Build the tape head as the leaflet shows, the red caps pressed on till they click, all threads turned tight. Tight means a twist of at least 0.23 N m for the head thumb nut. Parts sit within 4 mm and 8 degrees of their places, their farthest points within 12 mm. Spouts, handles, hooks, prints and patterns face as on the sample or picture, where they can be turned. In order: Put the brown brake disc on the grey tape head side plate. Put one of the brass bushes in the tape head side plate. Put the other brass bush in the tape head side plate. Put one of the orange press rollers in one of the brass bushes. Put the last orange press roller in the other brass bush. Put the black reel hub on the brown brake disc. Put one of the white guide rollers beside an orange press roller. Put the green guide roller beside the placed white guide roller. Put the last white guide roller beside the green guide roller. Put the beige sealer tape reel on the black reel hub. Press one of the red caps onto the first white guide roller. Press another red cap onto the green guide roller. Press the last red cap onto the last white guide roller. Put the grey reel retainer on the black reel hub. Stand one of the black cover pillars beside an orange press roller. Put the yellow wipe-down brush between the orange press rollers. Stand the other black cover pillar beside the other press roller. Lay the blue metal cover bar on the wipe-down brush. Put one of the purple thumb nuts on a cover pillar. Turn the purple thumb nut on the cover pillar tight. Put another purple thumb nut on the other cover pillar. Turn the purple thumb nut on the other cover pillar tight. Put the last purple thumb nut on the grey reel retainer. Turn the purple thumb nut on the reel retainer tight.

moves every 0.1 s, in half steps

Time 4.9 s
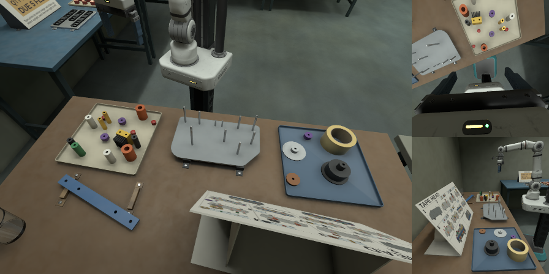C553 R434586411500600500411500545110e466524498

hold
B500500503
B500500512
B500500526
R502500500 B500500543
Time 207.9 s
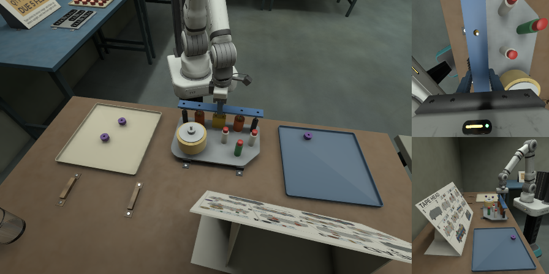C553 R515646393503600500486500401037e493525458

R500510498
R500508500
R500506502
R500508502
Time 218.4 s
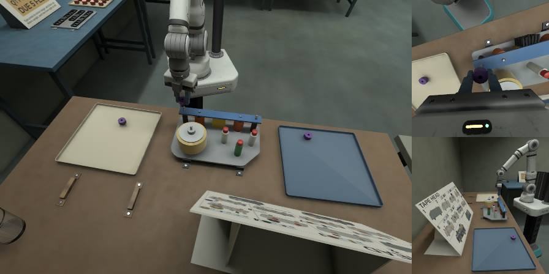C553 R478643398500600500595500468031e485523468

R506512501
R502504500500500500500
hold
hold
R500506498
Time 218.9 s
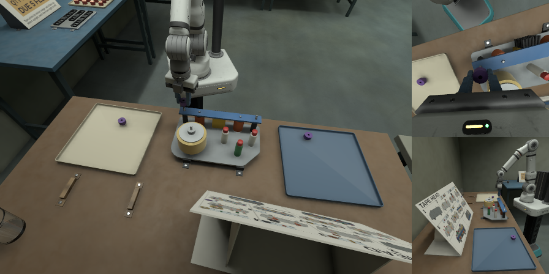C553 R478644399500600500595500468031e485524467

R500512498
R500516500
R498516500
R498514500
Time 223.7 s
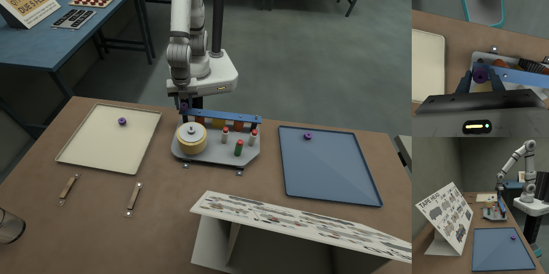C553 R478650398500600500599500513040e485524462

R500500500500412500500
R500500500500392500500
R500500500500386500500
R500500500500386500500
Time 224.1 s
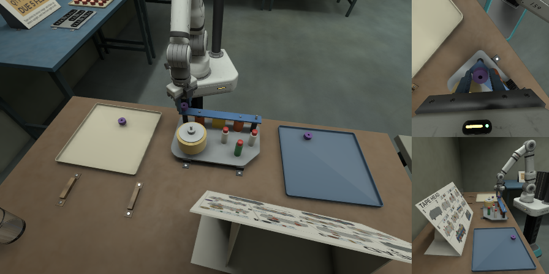C553 R478650398500600500565500576040e485524462

R500500500500386500500
R500500500500386500500
R500500500500386500500
R500500500500386500500
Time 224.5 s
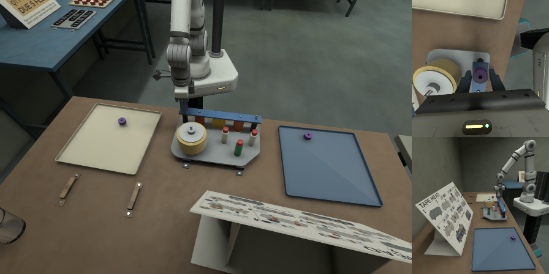C553 R478651398500600500497500600040e485524461

R500500500500386500500
R500500500500386500500
R500500500500386500500
R500500500500386500500
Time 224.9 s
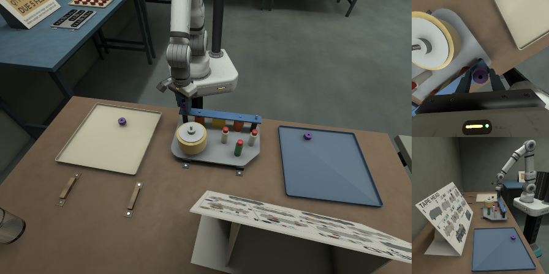C553 R478651398500600500417500556040e485524461

R500498500500386500500
R500498500500386500500
R500500500500386500500
R500500500500386502500
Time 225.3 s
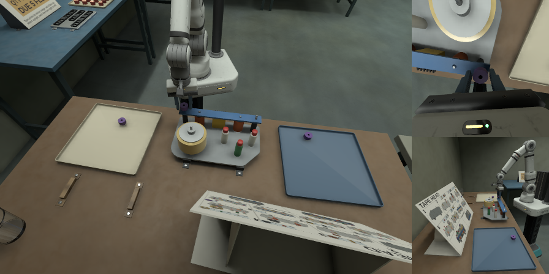C553 R479650398500600500403500477040e485524461

R498500500500386502500
R500500500500386500500
R500500500500386500500
R500500500500386500500
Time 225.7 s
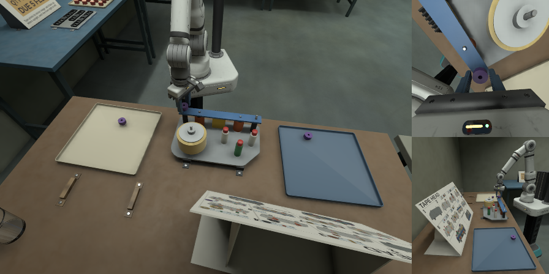C553 R478651398500600500452500412040e485524461

R500500502500386500500
R500500500500386500500
R500500500500386500500
R500500500500386500500
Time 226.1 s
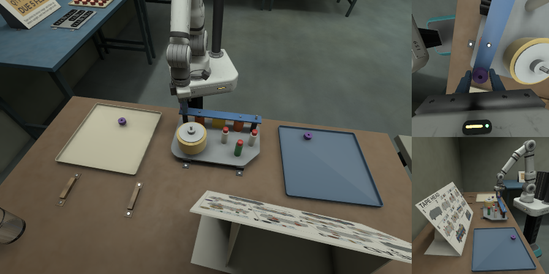C553 R478651398500600500533500406040e485524461

R500498500500386500500
R500498500500386500500
R500500500500394500500
R500500500500434500500
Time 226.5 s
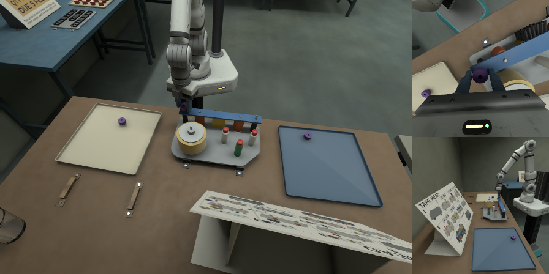C553 R478650398500600500591500459040e485524461

R500500500500476500500
R500500500500496500500
hold
hold
R500500500500500500487
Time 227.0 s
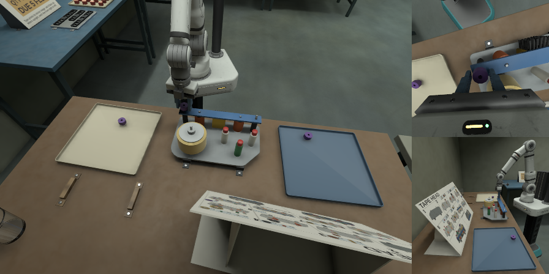C553 R478651398500600500595500470040e485525461

hold
hold
hold
R500498500500508500500
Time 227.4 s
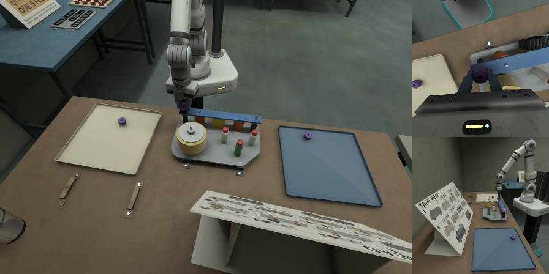C553 R478651398500600500595500470033e485525461

R500500500500546500493
R500500500500588500504
R500500500500610500500
R500500500500614500500
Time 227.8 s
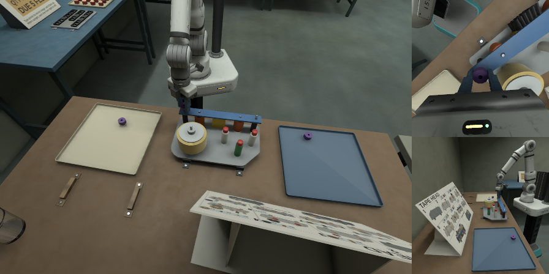C553 R478651398500600500567500426032e485525461

R500500500500614500500
R500500500500614500500
R500500500500614500500
R500500500500614500500
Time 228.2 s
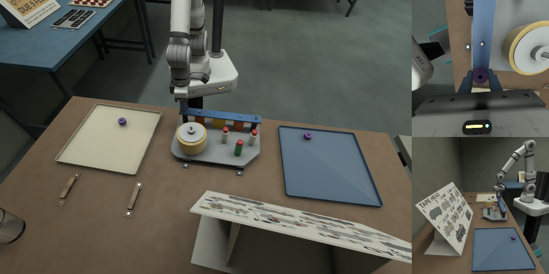C553 R478651398500600500490500401033e485525461

R500500500500614500500
R500500500500614500500
R500500500500614500500
R500500500500614500500
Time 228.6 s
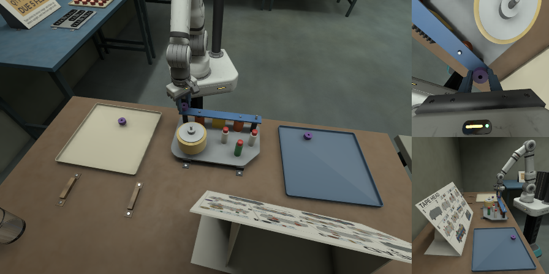C553 R478651398500600500419500441033e485524461

R500500500500614500500
R500500500500614500500
R500500500500614500500
R500500500500614500500
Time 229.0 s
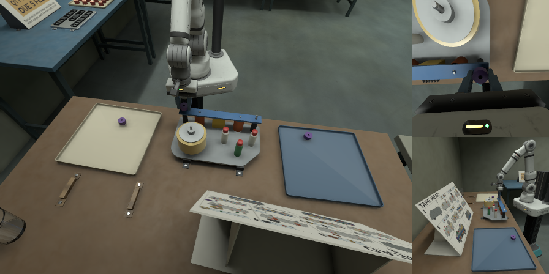C553 R478651398500600500402500520033e485524461

R500500500500614500500
R500500500500614500500
R500500500500614500500
R500500500500616500500
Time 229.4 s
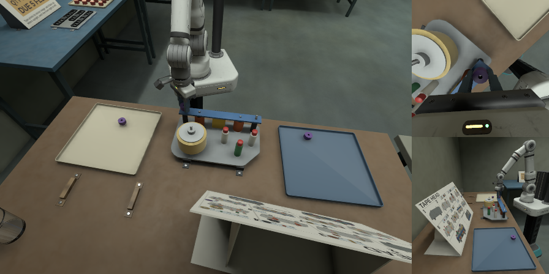C553 R478651398500600500449500586033e485525461

R500500500500616500500
R500500500500614500500
R500500500500614500500
R500500500500614500500
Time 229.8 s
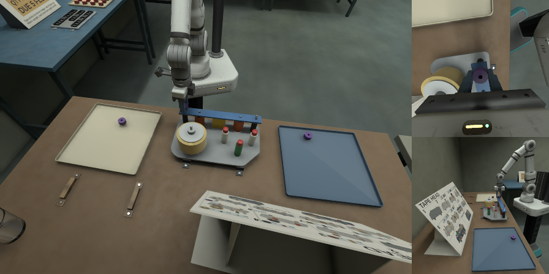C553 R478651398500600500530500595033e485525461

R500500500500614500500
R500500500500614500500
R500500500500614500500
R500500500500606500500
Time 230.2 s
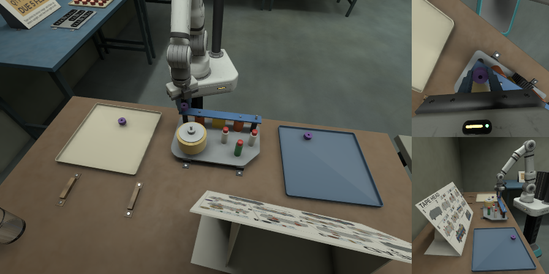C553 R478651398500600500586500551033e485525461

R500498500500568500500
R500498500500526500500
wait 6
R500498502
hold
hold
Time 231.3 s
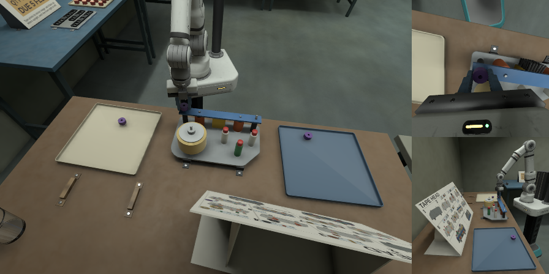C553 R478651398500600500599500513033e485525461

R500498502500500500510
R500498502500500500508
hold
hold
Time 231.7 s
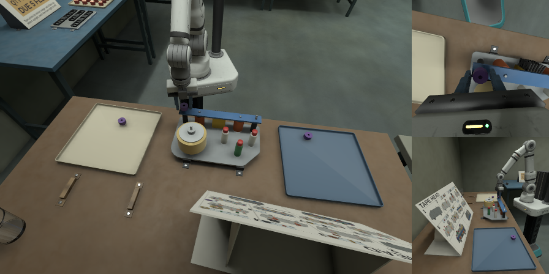C553 R478651399500600500599500513041e485524461

R500500498500476500500
R500500500500430500500
R500500500500398500500
R500498500500388500500
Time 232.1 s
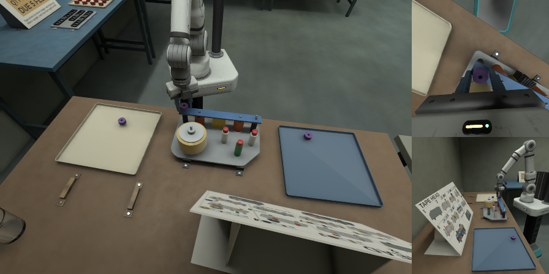C553 R478651398500600500585500553041e485525461

R500498500500386500500
R500500500500386500500
R500500500500386500500
R500500500500386500500
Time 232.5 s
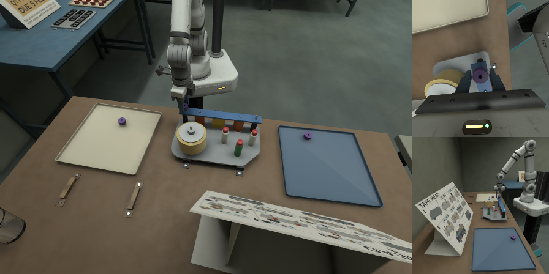C553 R478651398499600500528500596041e485524461

R500500500500386500500
R500500500500386500500
R500500500500386500500
R500500500502386500500
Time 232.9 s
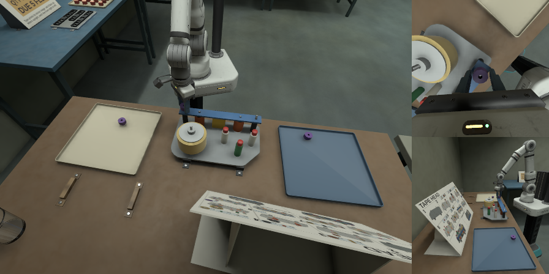C553 R478651398500600499439500579041e485524461

R500500500502386500500
R500500500500386500500
R500498500500386500500
R500498502500386500500
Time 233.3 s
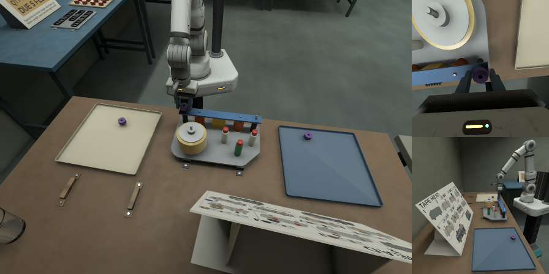C553 R478651398500600500400500508041e485524461

R500500500500386500500
R500500500500386500500
R500500500500386500500
R500500500500386500500
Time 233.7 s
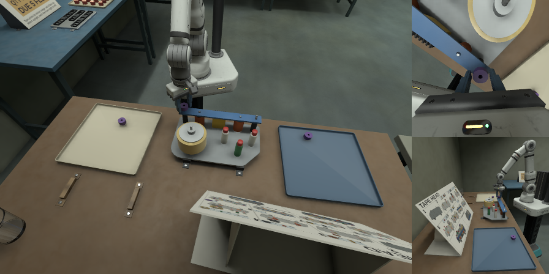C553 R478651398500600500421500439041e485524461

R500500500500386500500
R500500500500386500500
R500500500500386500500
R500500500500386500500
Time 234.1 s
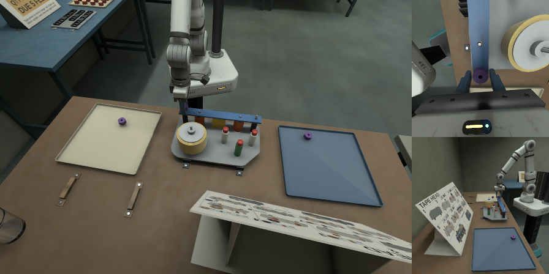C553 R478651398500600500502500400041e485525461

R500500500500386500500
R500498500500386500500
R500498500500386500500
R500500500500386500500
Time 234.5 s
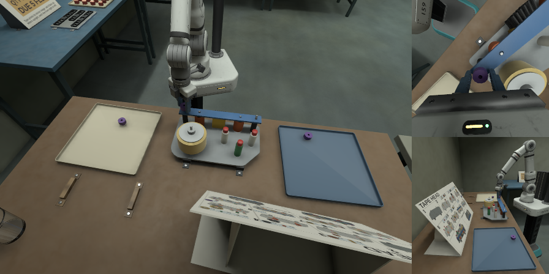C553 R478651398500600500576500435041e485525461

R500500500500412500500
R500500500500456500500
hold
hold
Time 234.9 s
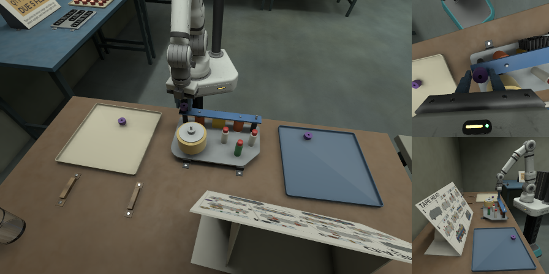C553 R478651398500600500595500470041e485525461

R500500500500500500486
hold
hold
hold
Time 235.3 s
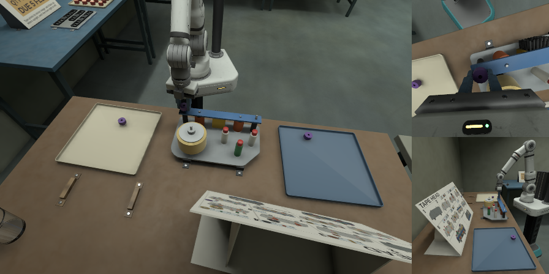C553 R478651398500600500595500470031e485525461

hold
hold
R500500500500508500500
R500500500500548500500
R500500500500590500500
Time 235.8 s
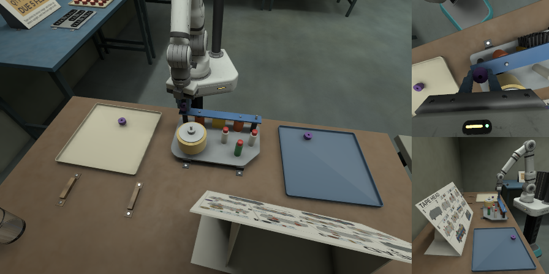C553 R478651398500600500590500457031e485525461

R500500500500610500500
R500500500500612500500
R500500500500614500500
R500500500500614500500
